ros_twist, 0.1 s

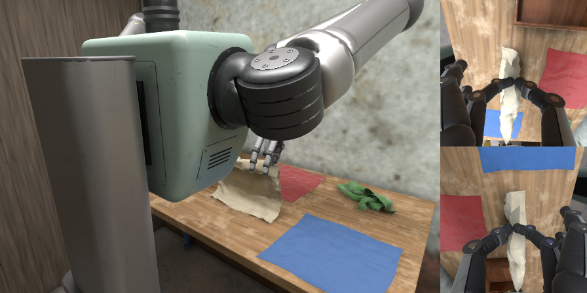R 421 -24 196, -2 1 -100, -100 -1 2, 0, tips 0 -10 143, 23 78 145, 0 6 144, -23 78 145. L 423 203 197, 0 1 -100, 100 1 0, 0, tips 0 11 143, 23 -77 145, 0 -6 144, -23 -77 145. Base. Camera -287 -435 520, 71 63 -32, 66 -75 -2

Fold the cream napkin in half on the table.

right_twist: {linear: {x: 0.083, y: 0.004, z: -0.073}, angular: {x: -0.01, y: -0.02, z: 0.00}}
right_gripper: {position: 0.000}
right_thumb: {thumb_x: 0.000, thumb_y: 0.000, thumb_z: 0.000}
right_index: {index_x: 0.000, index_y: 0.000, index_z: 0.000}
right_middle: {middle_x: 0.000, middle_y: 0.000, middle_z: 0.000}
right_ring: {ring_x: 0.000, ring_y: 0.000, ring_z: 0.000}
left_twist: {linear: {x: 0.079, y: 0.001, z: -0.072}, angular: {x: 0.00, y: 0.00, z: 0.00}}
left_gripper: {position: 0.000}
left_thumb: {thumb_x: 0.000, thumb_y: 0.000, thumb_z: 0.000}
left_index: {index_x: 0.000, index_y: 0.000, index_z: 0.000}
left_middle: {middle_x: 0.000, middle_y: 0.000, middle_z: 0.000}
left_ring: {ring_x: 0.000, ring_y: 0.000, ring_z: 0.000}
cmd_vel: {linear: {x: 0.000, y: 0.000}, angular: {z: 0.00}}
